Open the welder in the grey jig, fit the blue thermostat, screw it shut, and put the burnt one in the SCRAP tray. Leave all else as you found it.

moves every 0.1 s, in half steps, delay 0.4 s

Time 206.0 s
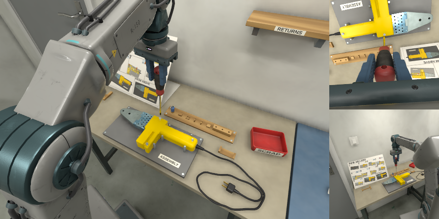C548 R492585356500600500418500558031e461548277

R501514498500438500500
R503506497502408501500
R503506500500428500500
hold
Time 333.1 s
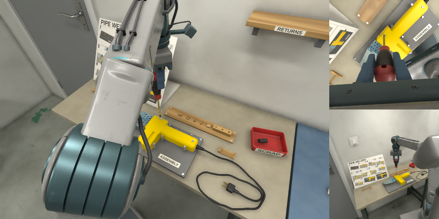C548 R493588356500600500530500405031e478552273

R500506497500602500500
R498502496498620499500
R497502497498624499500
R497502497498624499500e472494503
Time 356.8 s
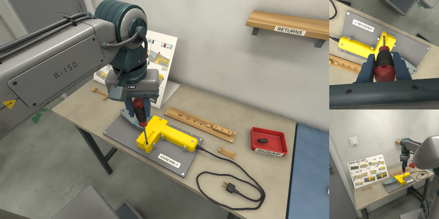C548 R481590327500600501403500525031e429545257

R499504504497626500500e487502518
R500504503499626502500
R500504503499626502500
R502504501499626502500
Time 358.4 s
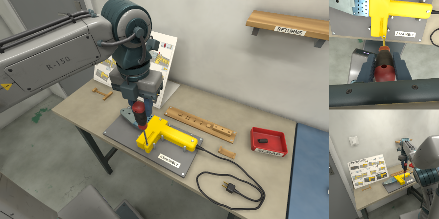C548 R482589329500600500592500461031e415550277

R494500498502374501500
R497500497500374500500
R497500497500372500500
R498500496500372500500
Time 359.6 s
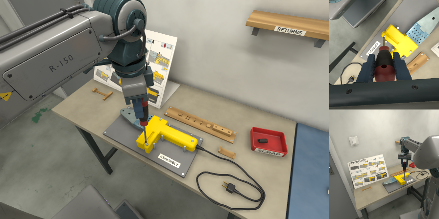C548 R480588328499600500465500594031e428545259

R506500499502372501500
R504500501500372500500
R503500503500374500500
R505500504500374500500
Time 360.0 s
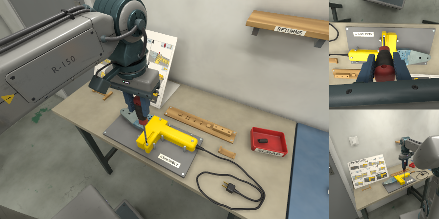C548 R481588327500600500402500519031e431545257

R505500504502372501500
R502500504502380501500
R502500501500422500500
R502500501500468500500
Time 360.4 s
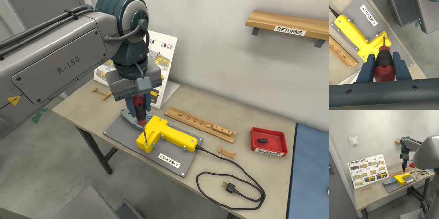C548 R482588327500600500423500436031e434545256

hold
hold
R500510500500514500500
R500520500500532500500
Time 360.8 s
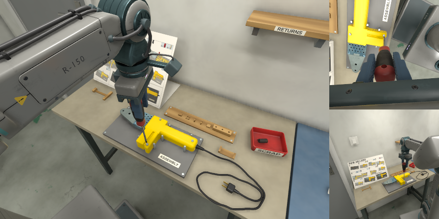C548 R483588328500600500481500402031e435545256

R500518497500568500500
R498506496500602500500e483500504
R497504497498620499500
R496504499498624499500
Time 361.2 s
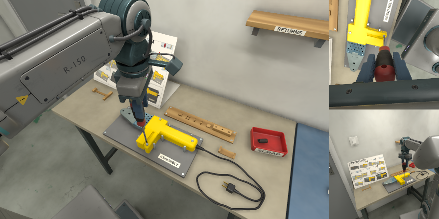C548 R483589328500600500476500403031e435545256

R497504497500626500500
R497504497500626500500
R494504501500626500500
R494504501498626499500
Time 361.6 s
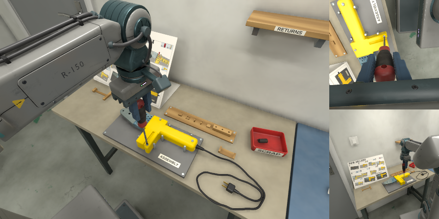C548 R482590327500600500426500433031e433545256

R496504502499626502500e484504513
R497504503499626502500
R496504505499626502500
R496504505500624500500
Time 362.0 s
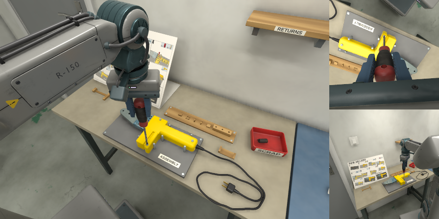C548 R481590327500600500401500514031e430545257

R499504504500624500500
R501504506500626500500
R502504504500626500500e485504521
R502504504500626500500
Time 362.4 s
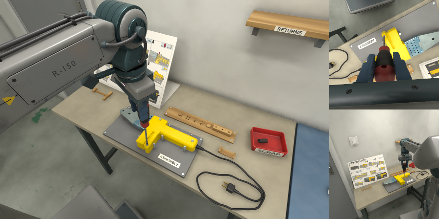C548 R481591328500600500457500591031e427546260

R502504504500626500500
R505504504500626500500e476506529
R506504502500624500500
R506504502500624500500
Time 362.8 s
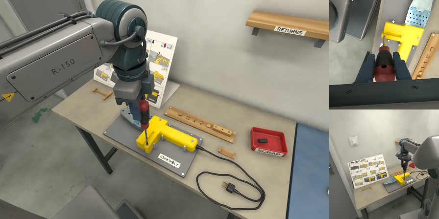C548 R481591329500600500542500591031e424546263

R506504499500626500500e463518547
R506502499498618499500
R503488500498578499500
R500476500498524499500
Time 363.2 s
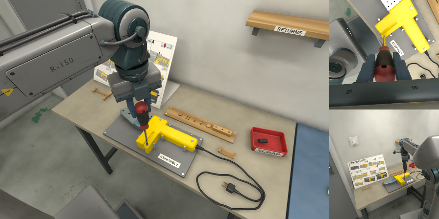C548 R482591329500600500597500526031e420548269

R498478499501456498500
R496490502500404500500
R494498501502378501500
R494500501502374501500
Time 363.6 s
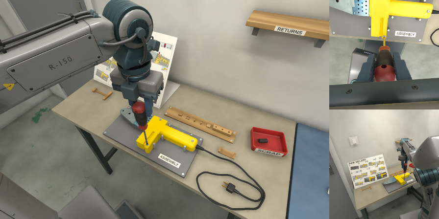C548 R482589329500600500592500461031e415550276

R494502498502374501500
R497502497500372500500e521492475
R497500497500372500500
R497500497500372500500
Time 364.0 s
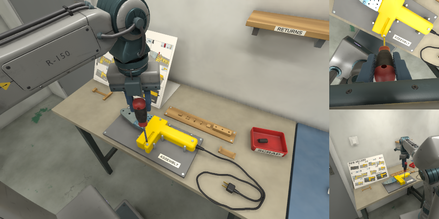C548 R481587329500600500597500525031e422547267

R497500495499374502500
R499500494499374502500
R501500496500372500500
R502500494502372501500
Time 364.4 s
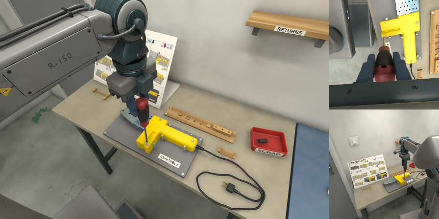C548 R481588329500600500551500586031e425546263

R502500494502372501500
R504502495500372500500
R504502498500372500500e507500495
R506500499500372500500
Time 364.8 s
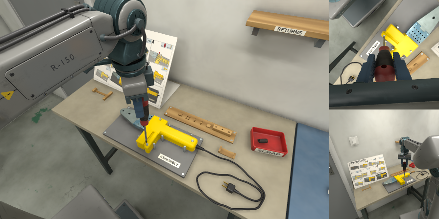C548 R481588328500600500454500589031e429545259

R506500499500374500500
R504500501500372500500
R503500503500372500500
R505500504502372501500
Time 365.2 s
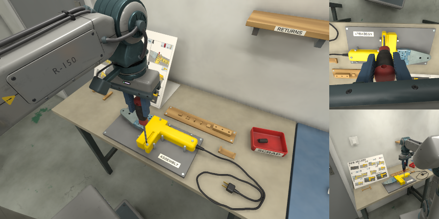C548 R481588327500600500402500519031e431545257

R505500504502374501500
R503500505500380500500
R502500504500422500500
R500500500500468500500
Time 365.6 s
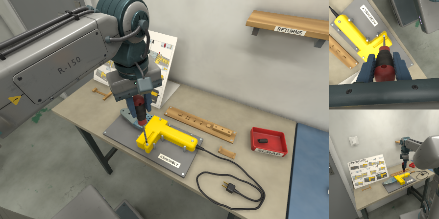C548 R482588327500600500424500435031e434545256

hold
hold
R500502497
R498506496500502500500
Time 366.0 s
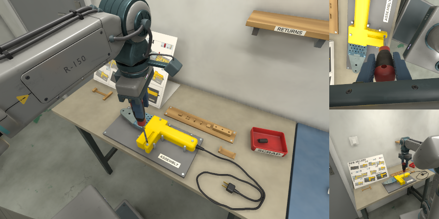C548 R483588328500600500481500402031e435545256

R498512496500512500500
R500516497500532500500
R500512497500568500500
R498506496500602500500e486500507
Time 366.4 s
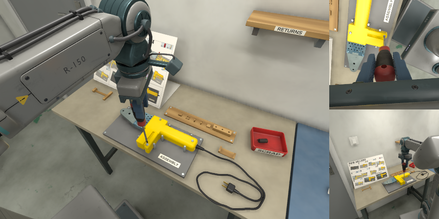C548 R483589328500600500482500402031e435545255

R497504497497620500500
R497504497497624500500
R495504496499624502500
R494504498500626500500
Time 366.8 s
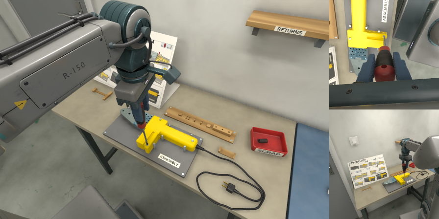C548 R483591327500600501451501413031e433545255

R494504501497626500500
R496504502497626500500e487502513
R497504500499626502500
R496504502499626502500
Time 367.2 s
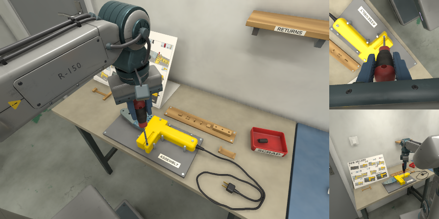C548 R482591327500600501402500481031e430545256

R497504503497624500500
R497504503497624500500
R499504502497624500500e485504518
R500504503499626502500
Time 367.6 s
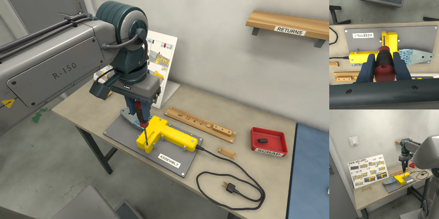C548 R481591327500600501417500555031e428545258

R500504503497626500500
R502504504497626500500
R503504503497626500500e478506529
R504504501499624502500
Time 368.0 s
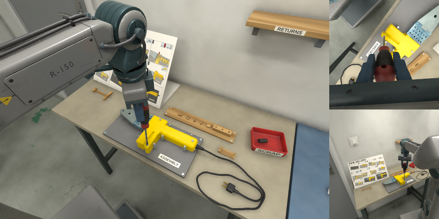C548 R481591328500600501499499600031e424546261

R504504501497624500500
R504504498497626500500e466516544
R504504498497626500500
R504502498498618499500
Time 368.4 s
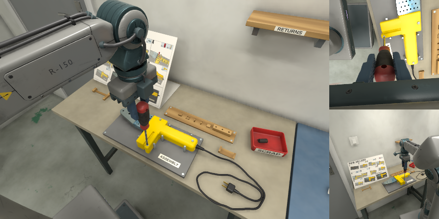C548 R481591329500600501577500564031e421547267

R503490500497576500500
R501476498497524500500
R498478499498456499500
R496490499501404498500
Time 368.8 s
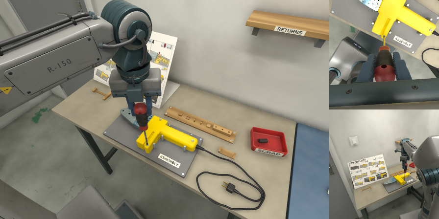C548 R482591329500600501600500493031e416550274

R494498501502376501500e534480447
R496500499502372501500
R496500499500374500500
R496500499500374500500
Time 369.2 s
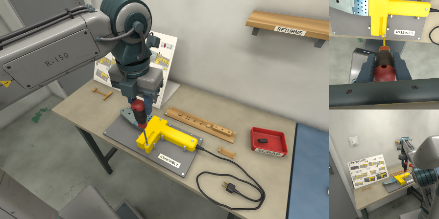C548 R482588328500600500596500471031e415550276

R497500497499374502500
R498502496500372503500
R497502495502372501500
R498500496500372500500e509500486
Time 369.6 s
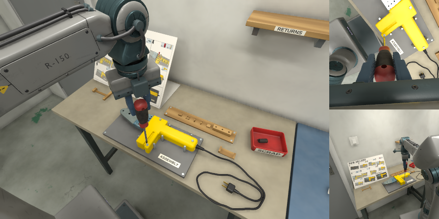C548 R481588328501600500576499564031e423546265

R500500497500374500500
R503500497500374500500
R502500494500372500500
R503500497500372500500
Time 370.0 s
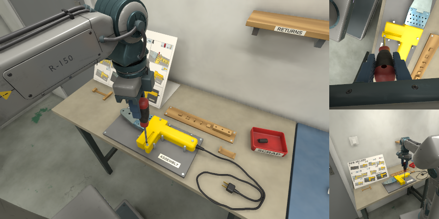C548 R481588328500600500508500600031e426546261

R504500498500372500500
R506500499500372500500
R504500498500372500500
R504500501500372503500
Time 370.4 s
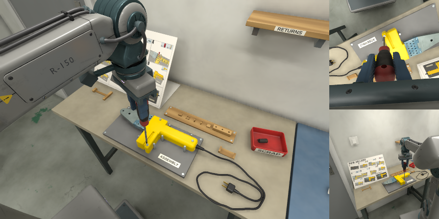C548 R481588327500600500420500560031e429545258

R504500501500372503500
R505500504500372500500
R503500503501374498500
R502500504500382500500
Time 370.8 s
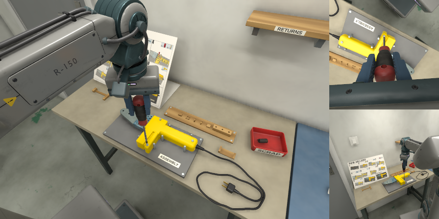C548 R482588327500600500403500475031e432545256

R502500501500422500500
R502500501500468500500
R500500500502494501500
R500500500
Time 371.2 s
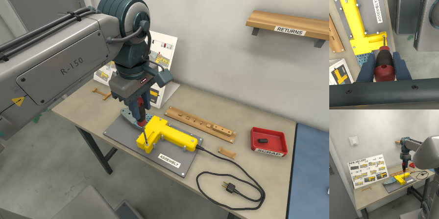C548 R483588327500600500459500409031e435545255

hold
hold
R499502502
R499506504500502500500
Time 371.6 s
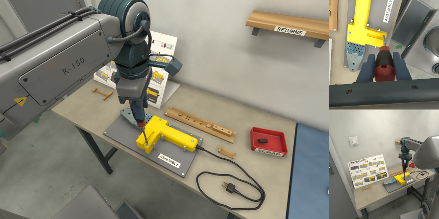C548 R483589328500600500482500402031e435545255

R499512502500512500500e493500505
R500516500500532500500
R500512497500568500500
R497506497500602500500
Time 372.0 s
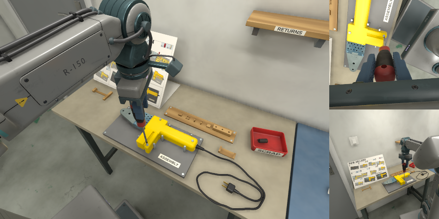C548 R483589328500600500482500402031e435545255

R495504496500620500500
R495504496500624500500
R496504499499624502500
R496504499499626502500e487502510
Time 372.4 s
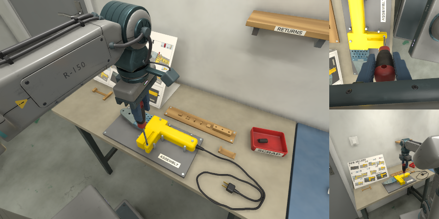C548 R483591328500600500451500413031e434545256

R494504501499626502500
R494504501499626502500
R495504503499624502500
R496504502499624502500
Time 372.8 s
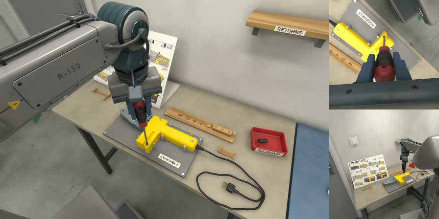C548 R482591327500600500402500481031e431545256

R495504503500626500500e483502514
R497504503499626502500
R499504504499626502500
R501504506500624503500
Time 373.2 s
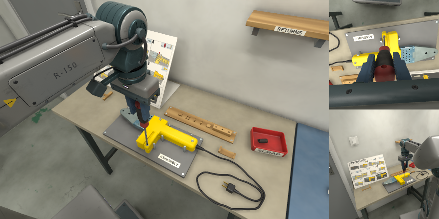C548 R481591327501600500423500564031e429545258

R500504503500624500500e482504521
R502504504500626500500
R502504504500626500500
R503504503499626502500e477508530
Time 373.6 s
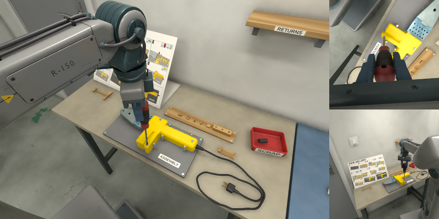C548 R481591328500600500500500600031e426546260

R504504501500624500500
R504504501500626500500
R506504499500626500500e462518552
R506502499499618502500
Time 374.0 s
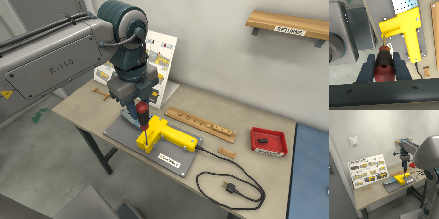C548 R481591329500600500577500564031e422547265

R503488500498576499500
R500476500498522499500
R497478500500456500500
R497490500502404501500
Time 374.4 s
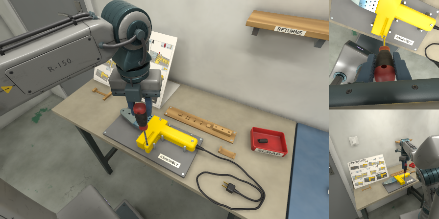C548 R482591329500600501598500482031e416549273

R496498499502378501500
R493500499500374500500
R494502501500374500500e525492466
R496500499502372501500
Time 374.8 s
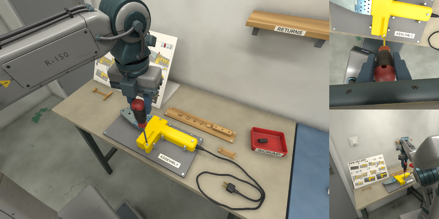C548 R482588329500600500598500481031e415550276

R497500497502372501500
R497500495500374500500
R497502495500374500500
R499500494500372500500
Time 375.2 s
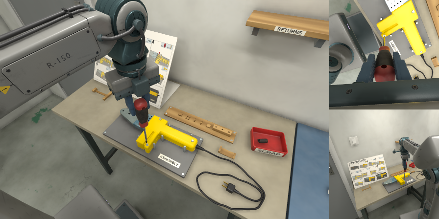C548 R481588329500600500576500565031e422547266

R502500494499372502500
R503500497499372502500
R503500497500372500500e506498492
R503500497502372501500
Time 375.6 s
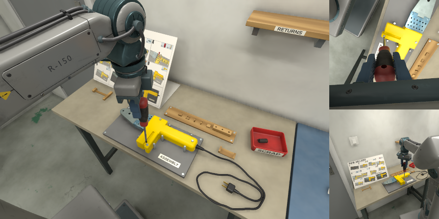C548 R480588328500600500486500599031e427546260

R503500497502374501500
R506500499500374500500
R506500499500372500500
R504500501500372500500
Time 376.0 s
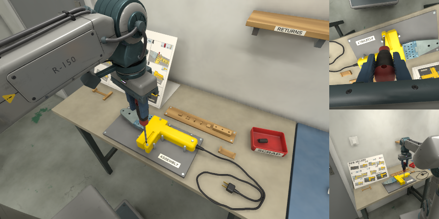C548 R481588327500600500414500550031e429545258

R504500501502372501500
R503500503502372501500
R505500504500372500500
R505502504500380500500
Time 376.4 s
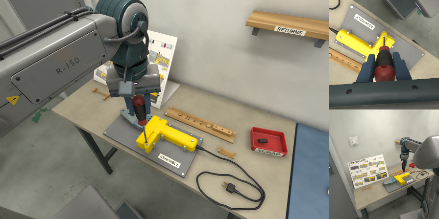C548 R482589327500600500403500475031e431545257

R500500503500422500500
R500500500
hold
R501500498500500500500
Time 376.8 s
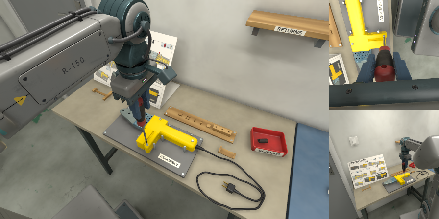C548 R483589328500600500459500409031e434545256

hold
hold
R500510500500512500500
R497520500500532500500
R498518499500570500500
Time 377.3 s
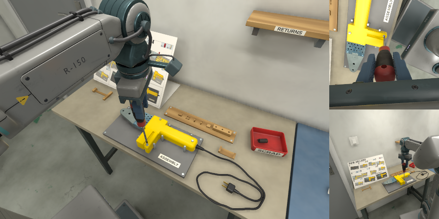C548 R483589328500600500482500402031e435544256

R498506496500604500500e483502504
R498504496500622500500
R495504496500626500500
R496504499498626499500
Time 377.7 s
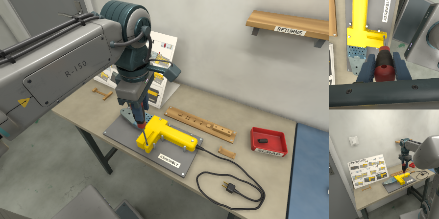C548 R482591328500600500467500406031e435545256

R496504499499628502500
R494504501499628502500
R494504501500620500500
R496504502499578502500
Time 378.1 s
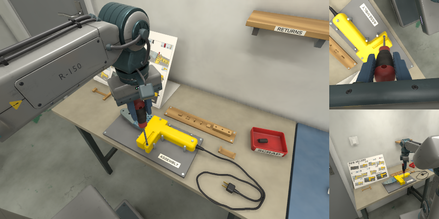C548 R482591327500600501404501472031e431545256

R500504500499532502500
hold
hold
R499504502499544502500e491502508
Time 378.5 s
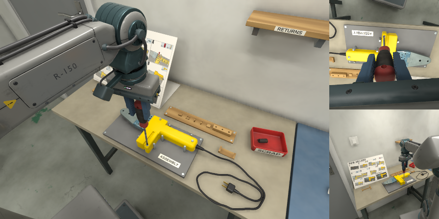C548 R481591327501600500410501544031e429545257

R499504502499582502500
R497504500500568500500
hold
hold
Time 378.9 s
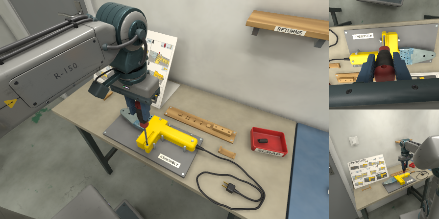C548 R481591327500600500418500557031e428545258

R499504502499502502500
hold
R500504500
R500504500499506502500
